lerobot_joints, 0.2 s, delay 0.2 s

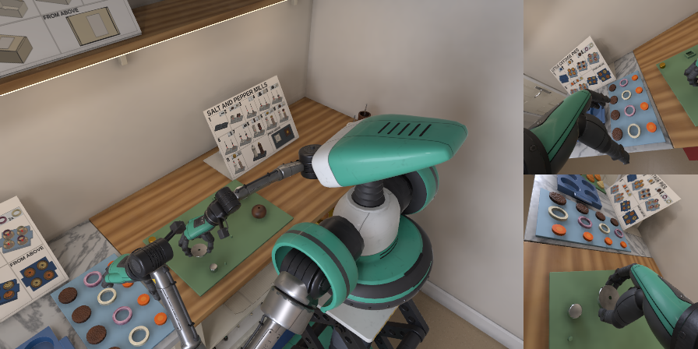R joints 80 -3 -85 82 52 -63 39, 437 237 63, -1 0 -100, 64 77 0, 44, tips 16 17 124, 25 75 125, 6 76 125, -10 40 59, -21 40 53. L joints -4 55 56 126 64 -108 16, 342 480 239, 0 0 -100, -96 -26 0, 96, tips 15 12 123, 21 -106 124, 4 -106 125, -13 -107 122, -28 -104 102. Torso joints 264. Base. Camera -231 654 1037, 52 -55 -65, -73 -69 0
{"right_j1.pos": 80.4, "right_j2.pos": -3.1, "right_j3.pos": -85.3, "right_j4.pos": 82.0, "right_j5.pos": 52.0, "right_j6.pos": -63.1, "right_j7.pos": 38.8, "right_grip.pos": 45, "right_thumb_x.pos": 15.8, "right_thumb_y.pos": 16.9, "right_thumb_z.pos": 124.2, "right_index_x.pos": 24.5, "right_index_y.pos": 74.6, "right_index_z.pos": 125.3, "right_middle_x.pos": 6.4, "right_middle_y.pos": 76.4, "right_middle_z.pos": 125.4, "right_ring_x.pos": -9.6, "right_ring_y.pos": 40.0, "right_ring_z.pos": 58.5, "right_little_x.pos": -21.3, "right_little_y.pos": 39.7, "right_little_z.pos": 53.3, "left_j1.pos": -3.6, "left_j2.pos": 55.2, "left_j3.pos": 55.6, "left_j4.pos": 126.3, "left_j5.pos": 63.5, "left_j6.pos": -107.8, "left_j7.pos": 16.1, "left_grip.pos": 100, "left_thumb_x.pos": 15.1, "left_thumb_y.pos": 12.0, "left_thumb_z.pos": 123.1, "left_index_x.pos": 21.1, "left_index_y.pos": -105.7, "left_index_z.pos": 124.2, "left_middle_x.pos": 4.0, "left_middle_y.pos": -106.2, "left_middle_z.pos": 125.3, "left_ring_x.pos": -12.5, "left_ring_y.pos": -106.9, "left_ring_z.pos": 121.5, "left_little_x.pos": -28.1, "left_little_y.pos": -104.4, "left_little_z.pos": 102.2, "t1.pos": 264.0, "forward.pos": 0.0, "left.pos": 0.0, "turn_left.pos": 0.0}

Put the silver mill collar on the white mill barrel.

{"right_j1.pos": 80.5, "right_j2.pos": 1.9, "right_j3.pos": -84.4, "right_j4.pos": 87.2, "right_j5.pos": 52.3, "right_j6.pos": -64.1, "right_j7.pos": 38.9, "right_grip.pos": 30, "right_thumb_x.pos": 17.2, "right_thumb_y.pos": 41.4, "right_thumb_z.pos": 118.3, "right_index_x.pos": 22.7, "right_index_y.pos": 62.1, "right_index_z.pos": 123.0, "right_middle_x.pos": 6.3, "right_middle_y.pos": 62.7, "right_middle_z.pos": 121.9, "right_ring_x.pos": -10.6, "right_ring_y.pos": 41.5, "right_ring_z.pos": 56.5, "right_little_x.pos": -21.1, "right_little_y.pos": 40.4, "right_little_z.pos": 52.3, "left_j1.pos": -3.6, "left_j2.pos": 55.3, "left_j3.pos": 55.5, "left_j4.pos": 126.4, "left_j5.pos": 63.6, "left_j6.pos": -107.8, "left_j7.pos": 16.3, "left_grip.pos": 100, "left_thumb_x.pos": 15.0, "left_thumb_y.pos": 12.0, "left_thumb_z.pos": 123.1, "left_index_x.pos": 21.1, "left_index_y.pos": -105.7, "left_index_z.pos": 124.2, "left_middle_x.pos": 4.0, "left_middle_y.pos": -106.2, "left_middle_z.pos": 125.3, "left_ring_x.pos": -12.6, "left_ring_y.pos": -106.9, "left_ring_z.pos": 121.5, "left_little_x.pos": -28.2, "left_little_y.pos": -104.4, "left_little_z.pos": 102.2, "t1.pos": 264.0, "forward.pos": 0.0, "left.pos": 0.1, "turn_left.pos": 0.0}
